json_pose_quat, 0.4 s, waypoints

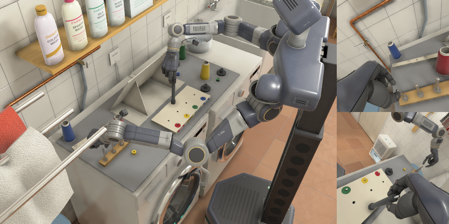R 534 -56 184, 0 -1 -100, -17 99 -1, 11, tips 14 35 124, 23 60 125, 7 60 125, -10 40 60, -21 39 54. L 676 404 133, 4 -21 -98, -100 4 -5, 8, tips 15 -30 124, 15 -63 126, 6 -44 74, -10 -41 66, -21 -39 60. Base. Camera 68 1162 1229, 27 -66 -70, -93 -38 0
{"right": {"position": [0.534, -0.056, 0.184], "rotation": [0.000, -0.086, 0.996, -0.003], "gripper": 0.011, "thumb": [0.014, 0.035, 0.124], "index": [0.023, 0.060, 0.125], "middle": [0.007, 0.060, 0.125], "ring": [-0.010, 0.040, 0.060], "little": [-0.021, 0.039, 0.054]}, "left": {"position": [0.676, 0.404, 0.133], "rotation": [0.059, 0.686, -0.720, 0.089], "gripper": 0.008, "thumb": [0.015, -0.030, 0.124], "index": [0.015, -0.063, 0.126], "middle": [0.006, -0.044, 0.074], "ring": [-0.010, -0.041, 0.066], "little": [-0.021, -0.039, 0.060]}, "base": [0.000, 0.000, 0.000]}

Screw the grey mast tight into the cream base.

{"right": {"position": [0.533, -0.055, 0.185], "rotation": [0.001, 0.272, 0.962, -0.001], "gripper": 0.000, "thumb": [0.016, 0.046, 0.121], "index": [0.023, 0.056, 0.124], "middle": [0.006, 0.054, 0.123], "ring": [-0.010, 0.041, 0.057], "little": [-0.021, 0.041, 0.052]}, "left": {"index": [0.015, -0.063, 0.125], "middle": [0.006, -0.043, 0.074]}}
